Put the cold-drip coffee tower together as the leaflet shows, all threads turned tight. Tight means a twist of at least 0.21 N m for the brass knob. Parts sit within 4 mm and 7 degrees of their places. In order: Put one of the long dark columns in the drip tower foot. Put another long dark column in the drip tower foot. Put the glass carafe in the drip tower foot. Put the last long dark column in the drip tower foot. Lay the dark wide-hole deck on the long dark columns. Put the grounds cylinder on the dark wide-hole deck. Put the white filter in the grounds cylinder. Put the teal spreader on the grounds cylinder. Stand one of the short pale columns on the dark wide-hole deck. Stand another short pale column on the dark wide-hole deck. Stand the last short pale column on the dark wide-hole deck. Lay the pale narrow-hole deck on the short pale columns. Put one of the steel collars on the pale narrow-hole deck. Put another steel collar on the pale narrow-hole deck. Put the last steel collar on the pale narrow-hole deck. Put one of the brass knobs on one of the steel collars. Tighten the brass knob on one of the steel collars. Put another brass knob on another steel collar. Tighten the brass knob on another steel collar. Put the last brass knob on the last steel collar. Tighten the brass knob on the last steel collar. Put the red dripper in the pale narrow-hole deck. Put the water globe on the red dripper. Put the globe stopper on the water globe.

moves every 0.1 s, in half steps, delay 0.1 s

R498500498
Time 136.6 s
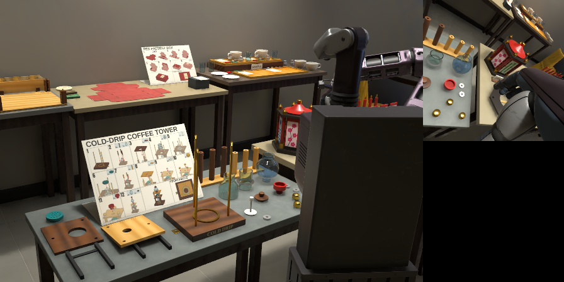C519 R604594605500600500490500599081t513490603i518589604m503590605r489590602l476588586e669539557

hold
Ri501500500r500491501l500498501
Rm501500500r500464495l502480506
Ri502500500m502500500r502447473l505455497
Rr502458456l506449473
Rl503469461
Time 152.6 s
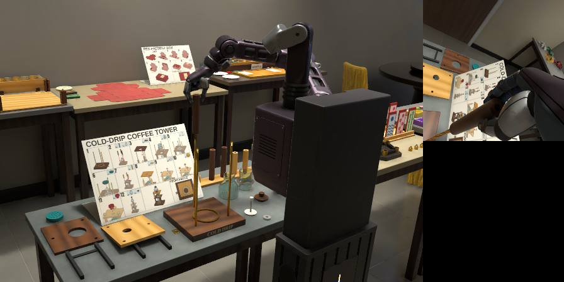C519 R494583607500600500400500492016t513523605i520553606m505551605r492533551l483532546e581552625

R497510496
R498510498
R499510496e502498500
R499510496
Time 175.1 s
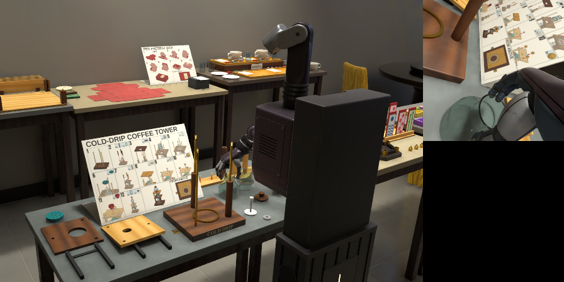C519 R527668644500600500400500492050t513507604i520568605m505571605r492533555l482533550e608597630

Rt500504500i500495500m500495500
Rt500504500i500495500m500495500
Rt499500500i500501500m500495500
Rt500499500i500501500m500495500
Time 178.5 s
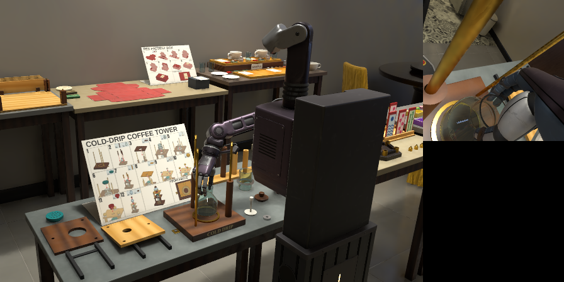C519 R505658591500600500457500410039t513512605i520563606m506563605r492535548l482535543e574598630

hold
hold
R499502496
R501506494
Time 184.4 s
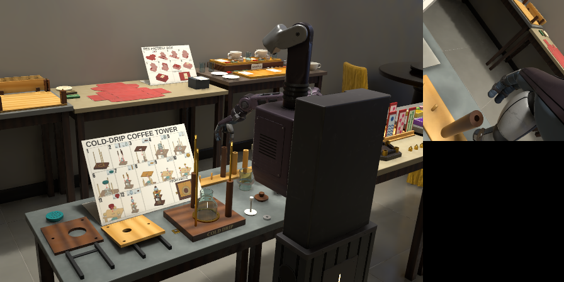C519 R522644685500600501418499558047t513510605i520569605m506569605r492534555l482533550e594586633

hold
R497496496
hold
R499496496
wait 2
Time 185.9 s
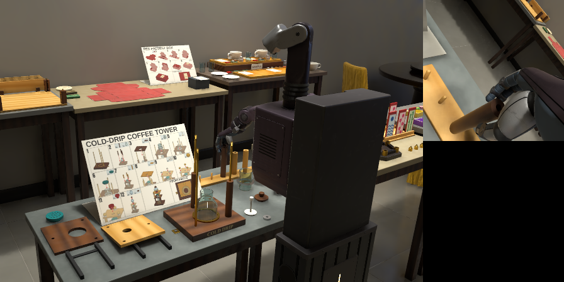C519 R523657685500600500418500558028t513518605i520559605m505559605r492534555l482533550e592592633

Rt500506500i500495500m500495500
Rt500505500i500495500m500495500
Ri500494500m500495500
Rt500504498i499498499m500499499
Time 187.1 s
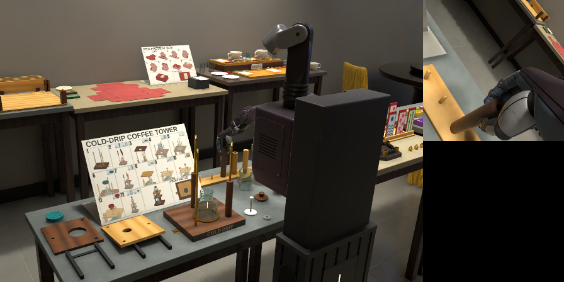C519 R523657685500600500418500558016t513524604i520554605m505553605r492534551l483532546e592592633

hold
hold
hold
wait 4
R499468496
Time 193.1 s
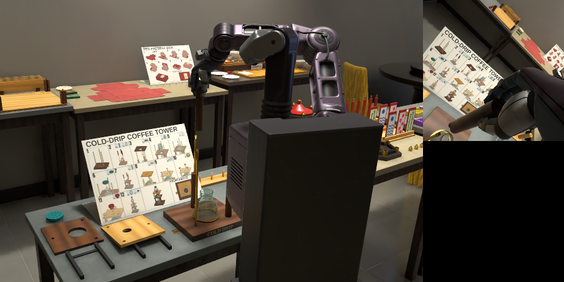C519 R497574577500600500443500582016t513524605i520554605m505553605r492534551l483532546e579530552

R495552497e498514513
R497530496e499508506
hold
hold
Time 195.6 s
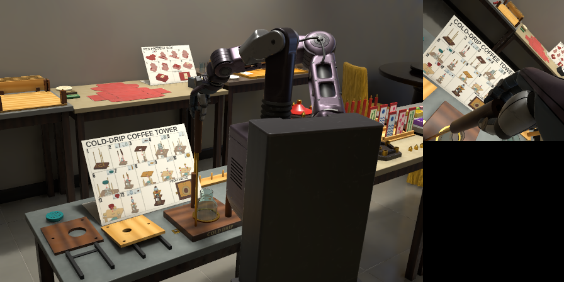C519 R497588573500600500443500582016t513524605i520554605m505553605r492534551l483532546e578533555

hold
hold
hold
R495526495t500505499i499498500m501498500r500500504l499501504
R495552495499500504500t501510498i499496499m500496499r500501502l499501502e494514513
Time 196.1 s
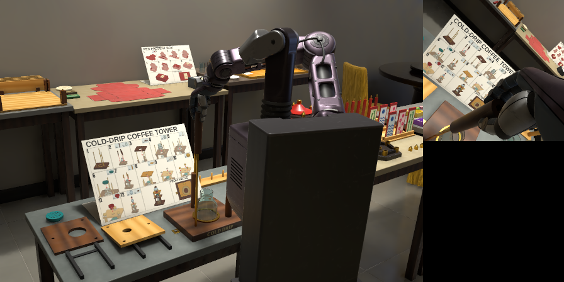C519 R497588574500600500443500582016t513524605i520554605m505553605r492534551l483532546e578534555

R498572498491500516500t501512497i499494499m500495498r500501499l500501500e513534526
R502578502481500530500i499493498e538554540
R507578503474500537500l501500498e553572545
R507576503473500539500r500500498l500500498e555582543
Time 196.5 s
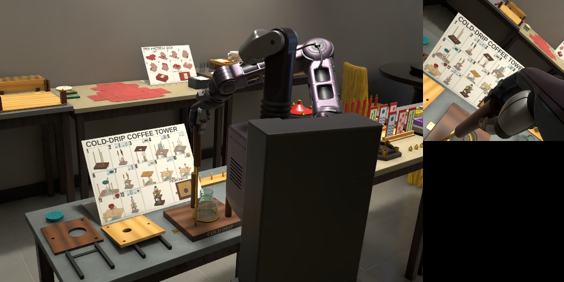C519 R497601573490599494443499582016t513525605i520554606m505553605r492534552l482533547e580540560

R504582501479500530500t501508498i499495499m500496499e542586539
R502588498485500521500r499500498l500500498e524582534
R497592496r499501498l500501499
R497592496497500505500t502509498i499495498
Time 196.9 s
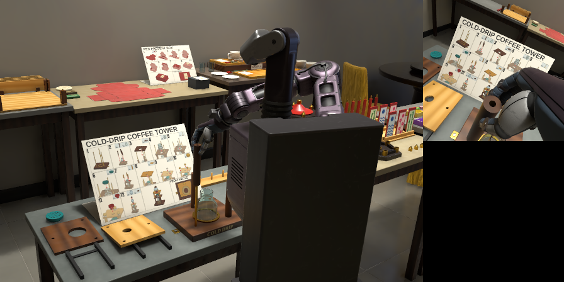C519 R497620574468592478443500582017t511525605i520554606m505554605r492534549l482533545e589560569

R497592496t503510497m500495498l500501499
R497592496t504511497i499495498r500501499
R497586496t504512497i499494499m500494498l500501499e490568512
R497580496i499494498r500501499e489560508
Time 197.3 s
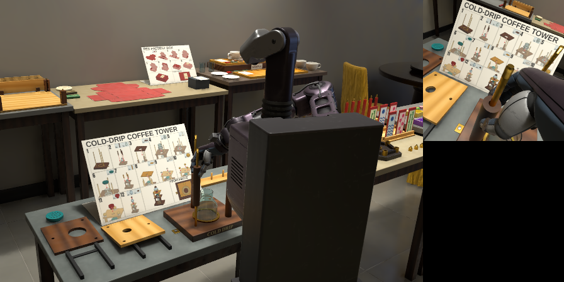C519 R497636574467592477443500582016t511525605i520554605m505554605r491535548l482534544e588572572

R497566496
R495552497
R495536497
R495526497
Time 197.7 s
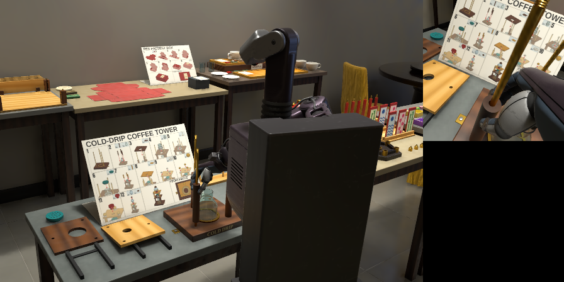C519 R497651574467592477443500582016t511525605i520554605m505554605r491536547l482535543e586584574

R497514496
hold
hold
hold
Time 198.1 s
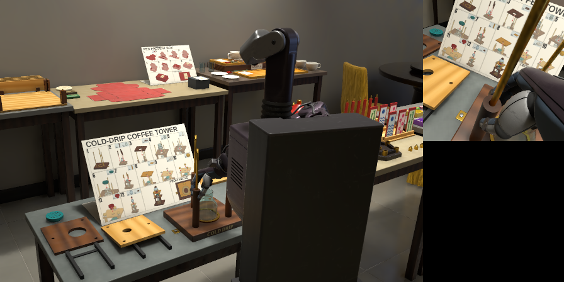C519 R498654573467592477443500582016t512525605i520554605m505554605r491536547l482535543e586586573

R498500498t505511497
hold
hold
R497498496
Rt502507498i499496499m500496498
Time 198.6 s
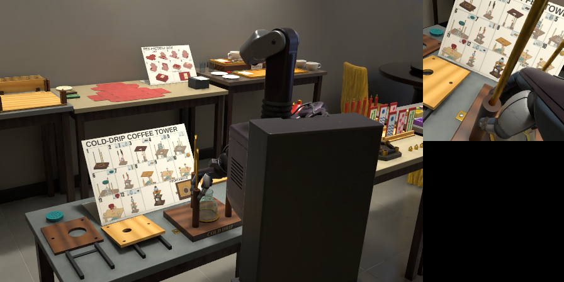C519 R498654573467592477443500582017t513525605i520555605m505554605r491536547l482535543e586586573

R495498497t500501500i500499500m500499500
R495498497500502500500t500498500i500502500m500502500
Rt500496500i500504500m500504500
R496498499t500492500i500508500m500508500r500499501l500499501
R498498500502500498500t500487500i500511500m500515500r500500503l500500502
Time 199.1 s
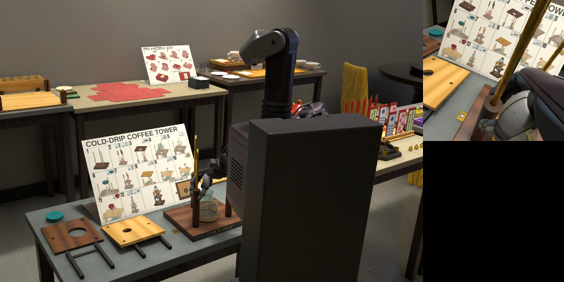C519 R497654573466591477444500583026t512521605i520559605m505558605r491536547l481535543e586587574

Rt500490500m500510500r500498505l500499503
Rr500499503
Rr500498503l501498504
Rt500498500i500502500m501501500r500499503
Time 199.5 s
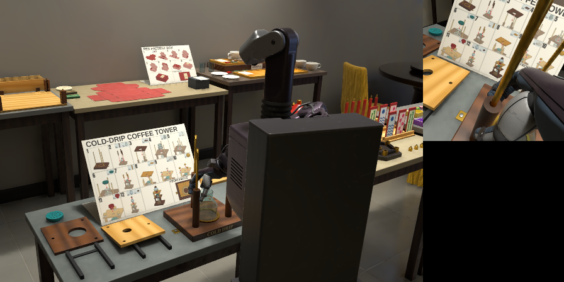C519 R497654573467592478444500583044t512511605i520568605m505568605r492534552l482534547e586586574

R511486506t500486500i500513500m501513500
R526470518i500513500r500500502l500500502
R534454520506500491500
R529442517516500477500e497418494
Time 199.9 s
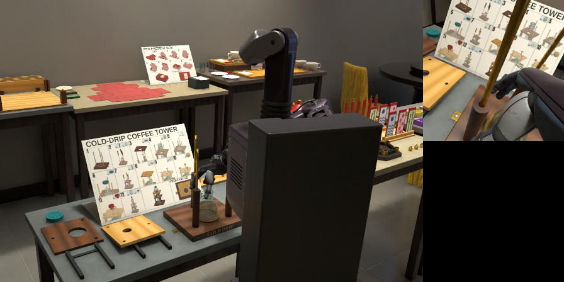C519 R501650576467592478444500583068t512499605i520579606m506580606r492533555l482533550e589584573

R516434509526500463500e458396491
R502432502530500454500
R498434498525500461500
R500432498517498472500
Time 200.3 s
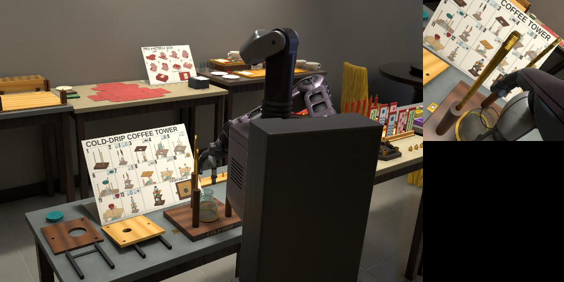C519 R505638578492600495444500583071t512497605i520581605m506581605r492533555l482533550e583565571

R510418500510480486500
R518400501505460493500e553430466
R525396502500446498500e574440462
R527404503500440500500
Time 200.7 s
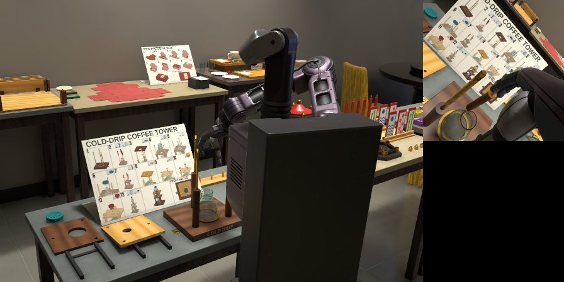C519 R508618579501600501427500568071t512497605i520581605m506581605r492533555l482533550e588548564

R527422503500438500500
R525434504500438500500
R519460503500448500500
R514488501500462500500
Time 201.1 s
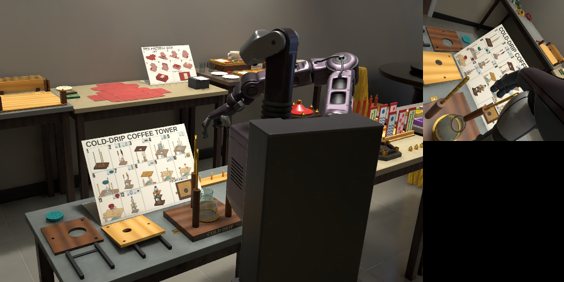C519 R513605580500600501407500537071t512497605i520581605m506581605r492533555l482533550e598547561

R508502499500478498500
R502504498
hold
hold
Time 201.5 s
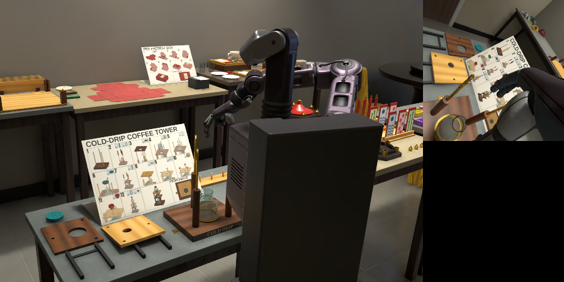C519 R515605580501600501403500524071t512497605i520581605m506581605r492533555l482533550e602552562

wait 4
R500500498
hold
hold
hold
B500500501
B502500507
B505499516
B509498526
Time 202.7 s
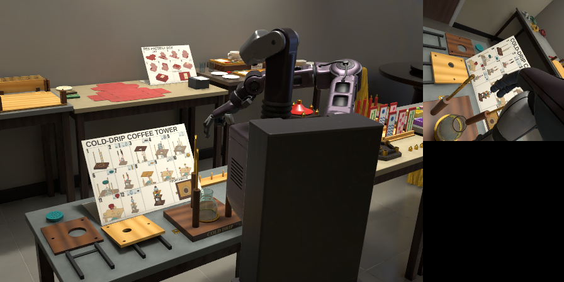C519 R514605580501600501403500524071t512497605i520581605m506581605r492533555l482533550e601552563

B513498536
B515498545
B518497553
R496500499 B520497560
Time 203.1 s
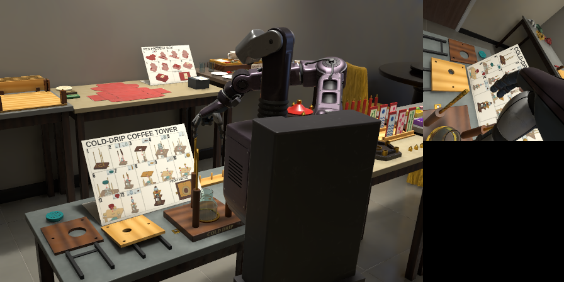C519 R500605582501600501401500513071t512497605i520581605m506581605r492533555l482533550e587552576

B523497568
B525497574
B527497578
B528497582
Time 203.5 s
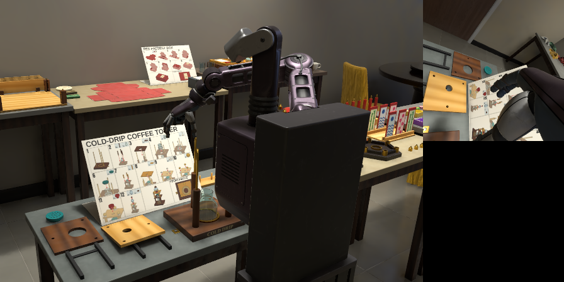C519 R476605580500600501400500493071t512497605i520581605m506581605r492533555l482533550e561552592

B528497585
B529496587
B529496586
B529497586
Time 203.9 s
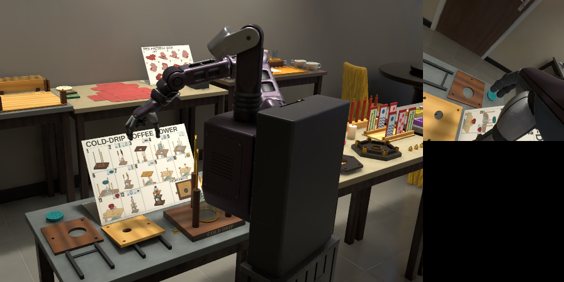C519 R448605572500600501405501469071t512497605i520581605m506581605r492533555l482533550e527552603

B529497585
B527497581
B526497578
B524497571
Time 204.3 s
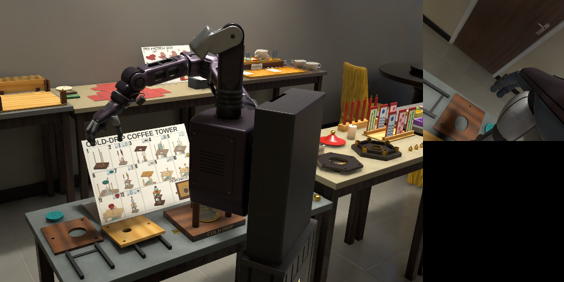C519 R423605557500600501415501448071t512497605i520581605m506581605r492533555l482533550e493552606

B522497565
B520497559
B517498550
B514498542
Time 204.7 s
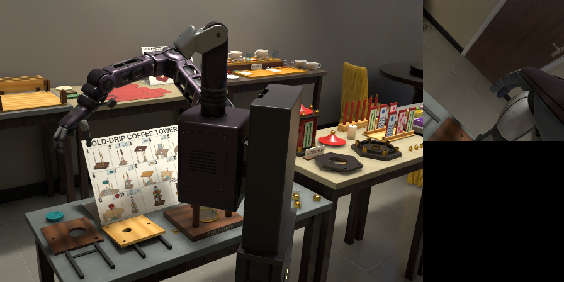C519 R406605542500600501426501433071t512497605i520581605m506581605r492533555l482533550e468552604

B511498533
B508498523
B504499513
hold
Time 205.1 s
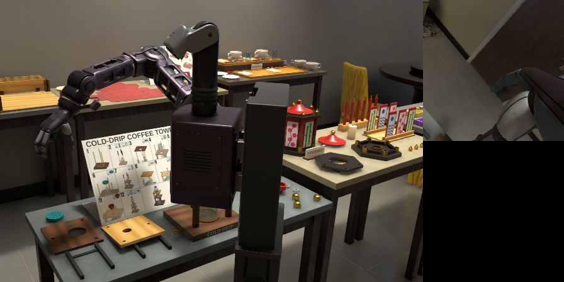C519 R400605535500600501431501427071t512497605i520581605m506581605r492533555l482533550e459552602

hold
hold
hold
hold
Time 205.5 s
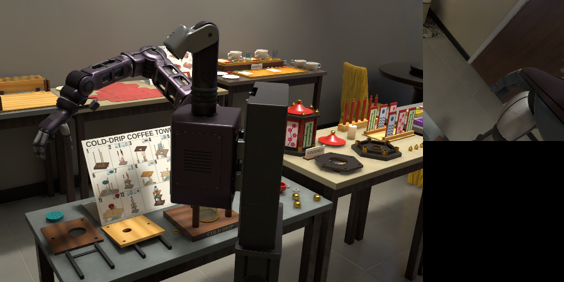C519 R400605534499600501432500427071t512497605i520581605m506581605r492533555l482533550e458552601

R502486500500496500500
R505478503500488500500
R508502513500472500500
R510540521500456500500
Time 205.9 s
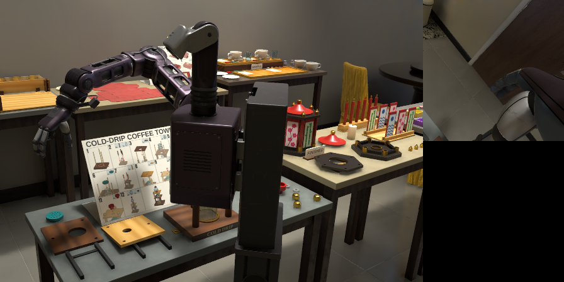C519 R400602535499600501436500423071t512497605i520581605m506581605r492533555l482533550e458554603

R511572526500446500500
R511586528500440500500
R513594528500440500500e486576513
R515598528500440500500e485570505
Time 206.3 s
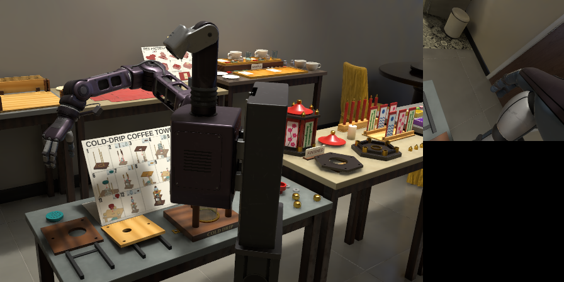C519 R402614540499600501464500407071t512497605i520581605m506581605r492533555l482533550e456566607

R515604528500440500500e481570497
R513610528502438500500e478572490
R513616526502438500500e474566482
R513618526500440500500
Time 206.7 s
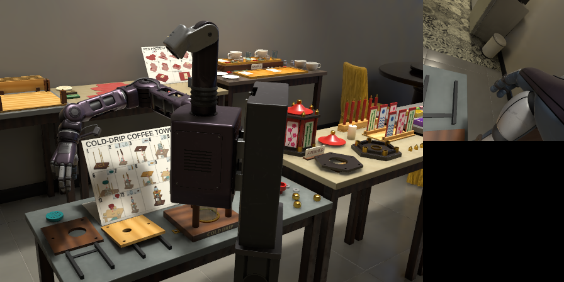C519 R405639546500600500511500401071t512497605i520581605m506581605r492533555l482533550e451584605

R513622526500444500500
R512624524500448500500
R509614517500460502500e479560465
R508600511500472502500e482550467
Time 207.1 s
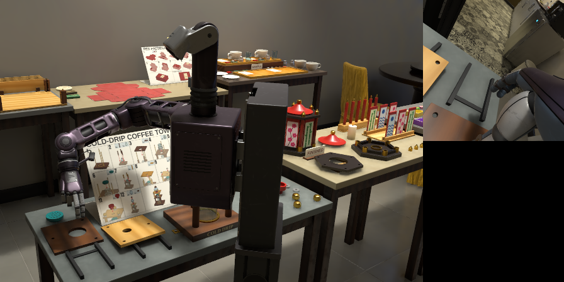C519 R407664552501600499548499412071t512497605i520581605m506581605r492533555l482533550e447598599

R503574506502484502500
R502554502
R500526500
hold
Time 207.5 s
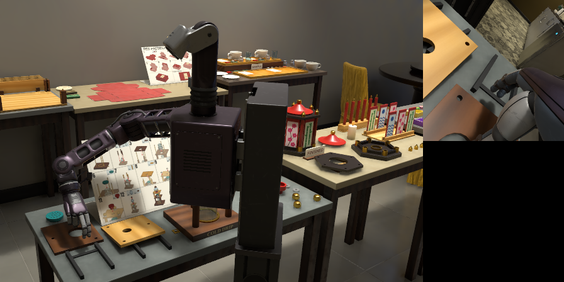C519 R408678553501600500556500417071t512497605i520581605m506581605r492533555l482533550e445605595

hold
R502498498
hold
R502508498
R503526495
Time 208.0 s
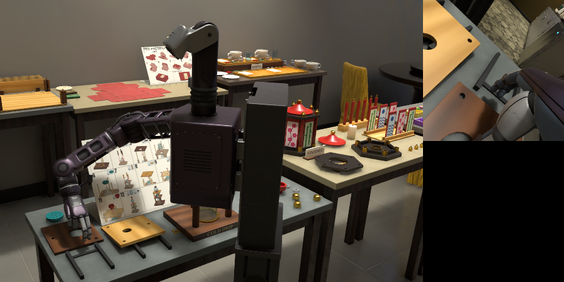C519 R408679553500600500556500417071t512497605i520581605m506581605r492533555l482533550e445605595

R503536493
R501536496
R501526496
hold
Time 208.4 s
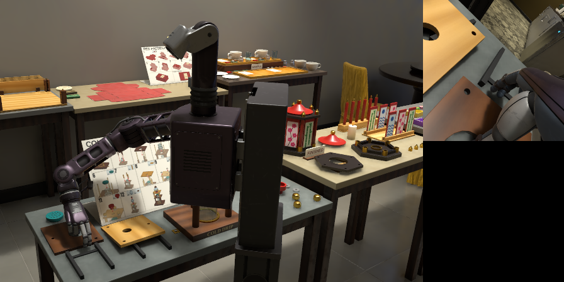C519 R408686553500600500556500417071t512497605i520581605m506581605r492533555l482533550e445610592

hold
Rm499501500
hold
Rt500504500i500496500m500495500
Rm500495500
Ri500496500m500495500
Rt500503500i500496500m500495500
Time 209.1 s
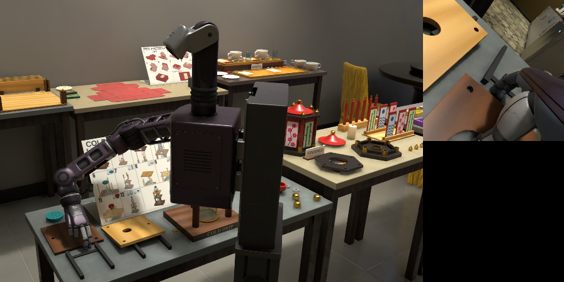C519 R408686552500600500556500417064t512501605i520577605m505578605r492533555l482533550e445610592

Rt500503500i500496500m500495500
Rt500503500i500496500m500495500
Rt500503500i500495500m500495500
Rt500503500i500495500m500495501
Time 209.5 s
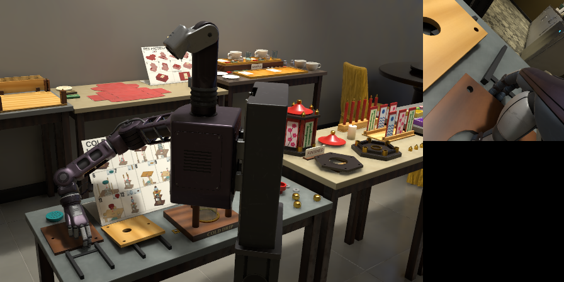C519 R408686552500600500556500417056t512504605i520572605m505573605r492533555l482533550e445610592

Rt500503500i500495500m500495501
Rt500498500i499500500m500495500
Rm500495500
Rm500498500
Rt501512500i500494500m500494499r500500499l501500499
Rt501526497i499488498m500489497r500500498l501500498
Rt502535494i499483498m499483496r500500497
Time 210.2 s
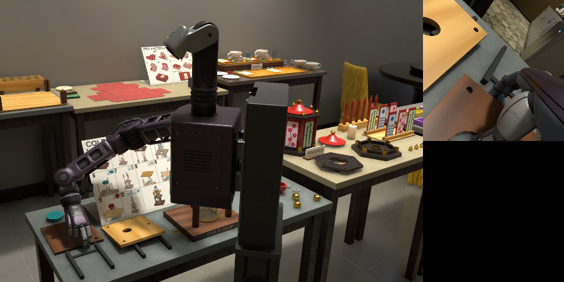C519 R408686552500600500556500417052t513505605i520569606m506569605r492533555l482533550e445610592

Rt502533494m499484496l501500498
Rt503533493i499482497m499482495r500500498l501500498
Rr500500498
Rr500500498l500500498
hold
Rr500500498l501499499
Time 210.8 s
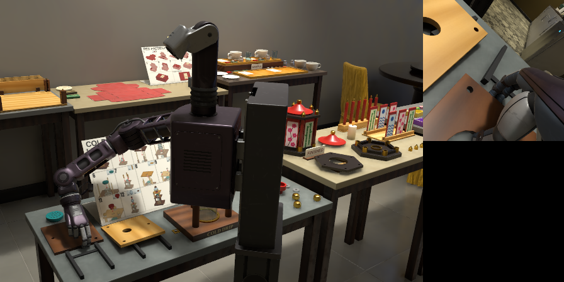C519 R408686552500600500556500417050t513506605i520568605m505568605r492533550l483532545e445610592

Rt502534493m500483496
hold
hold
hold
R502500500
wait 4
R502474498
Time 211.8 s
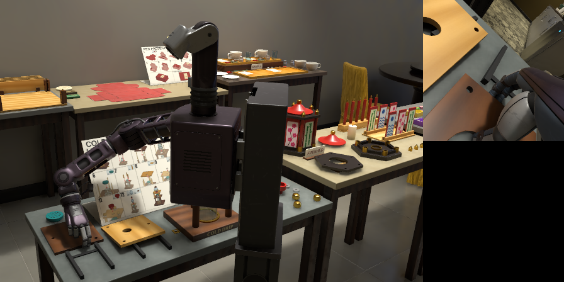C519 R408686553500600500556500417050t513506605i520568605m506568605r492533549l483532545e445610592

R502444498e504464522
R501410492498504502500e504440532
R500388480498510502500
R502378465500516500500
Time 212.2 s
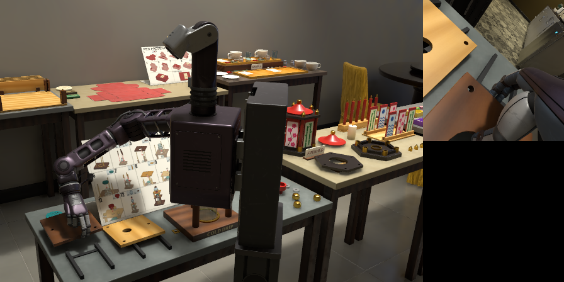C519 R408671551499600500553500415050t513506605i520568605m506568605r492533549l483532545e446600598

R501378451502522500500
R500384441500528500500e500438510
R500386433500534500500e501436508
R501390429500536500500e500436502
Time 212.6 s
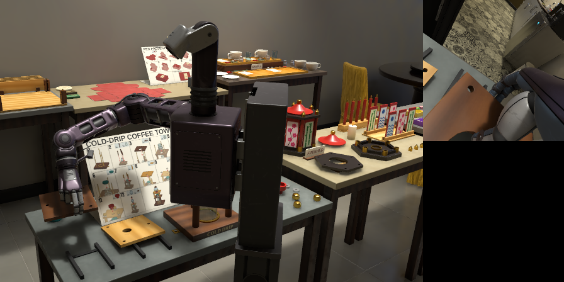C519 R408647540500600500536500407050t513506605i520568605m506568605r492533549l483532545e447587601

R503394424500538500500e497436494
R500394421498540500500e491432483
R501398416498542498500e489428475
R501400414500542500500e490420467
